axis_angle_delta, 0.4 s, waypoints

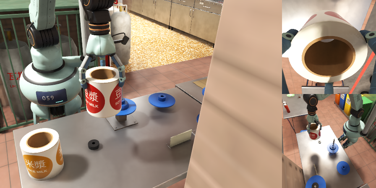R 498 215 320, 6 2 -100, 99 -15 6, 111, tips 0 -65 147, 53 32 147, -56 32 147. Camera 1162 130 659, -82 27 -51, 29 96 4

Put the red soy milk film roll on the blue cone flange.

position: -10.9 7.5 6.4; rotation: 0.00 0.02 1.00 13.1; gripper: 9.7; thumb: 0.0 2.9 -0.2; index: -3.6 -2.2 -0.6; middle: 3.7 -2.3 -0.5
